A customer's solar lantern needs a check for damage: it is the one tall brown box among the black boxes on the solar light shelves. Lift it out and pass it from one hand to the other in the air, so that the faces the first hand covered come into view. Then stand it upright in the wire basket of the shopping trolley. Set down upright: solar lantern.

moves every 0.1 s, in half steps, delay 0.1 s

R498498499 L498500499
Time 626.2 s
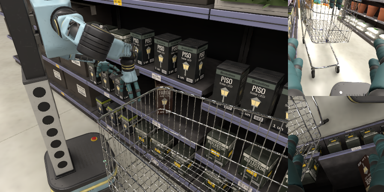C531 R479635477500600500454500589112t519434631i519566631m481566631r481434631e462549409 L438646563538507408409482462112t519566631i519434631m481434631r481566631e352613590

R499498504502504501500 L497500501500498500500
R498496510506508502500 L496502500502496501500
R498492518511516506500 L496504500504494500500
R497488525516524510500 L497506497508490501500
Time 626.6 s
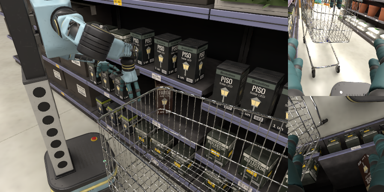C531 R479635478498600503458497591112t519434631i519566631m481566631r481434631e462549409 L438647563539508408410482460112t519566631i519434631m481434631r481566631e350612589

R500484530519530513500 L502510494510486502500
R503480531519534518500 L507514492512482502500
R505476532518538520500 L514516490515480501500
R505472532516538521500 L521518491516478502500
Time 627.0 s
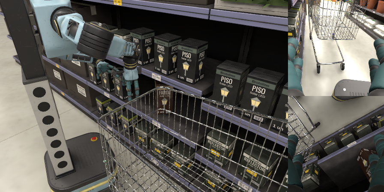C531 R479632484491599514477484596112t519434631i519566631m481566631r481434631e462547409 L440649562547515413415484451112t519566631i519434631m481434631r481566631e347612586

R506470530513538522500 L526518488516478504500
R507468528511538521500 L528520487516478504500
R507468526508538524500 L531522486518478504500
R508466524506538524500 L533522485518476504500
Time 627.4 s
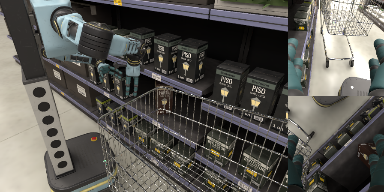C531 R480626489482595524502476597112t519434631i519566631m481566631r481434631e462548409 L445653560558524422422488439112t519566631i519434631m481434631r481566631e345612582

R509464522506538525500 L537524486517476506500
R508464520503538527500 L537524486516476508500
R508464518502536529500 L538526489516476508500
R508462518500536530500 L540524489516476508500
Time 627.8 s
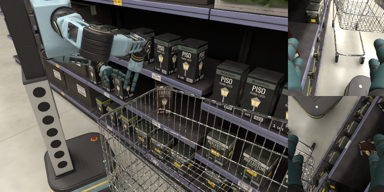C531 R482620492474591531528476593112t519434631i519566631m481566631r481434631e462551410 L452657558567534433432491427112t519566631i519434631m481434631r481566631e345613577

R507462515500534530500 L541526492516476508500
R508460514500534530500 L541526494516476508500
R507460509497534531500 L539528497516474508500
R506460507496532533500 L538528501516474510500
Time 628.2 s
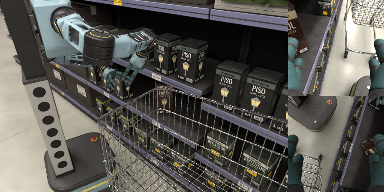C531 R484613495465586537550484585112t519434631i519566631m481566631r481434631e463554410 L459663557573543447443495418112t519566631i519434631m481434631r481566631e348614573

R505460504497530531500 L535528504514476509500
R504462501498528529500 L531528509512476509500
R502468501497522525500 L524524511511480506500
R500476500499516519500 L517516511507484505500
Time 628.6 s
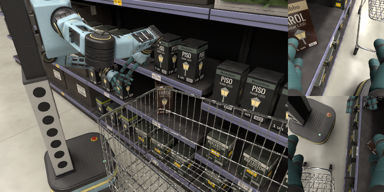C531 R485607495456580542566496575112t519434631i519566631m481566631r481434631e464555411 L465668558577550461455499410112t519566631i519434631m481434631r481566631e352615567

R500484500500510513500 L510510508
hold
hold
hold
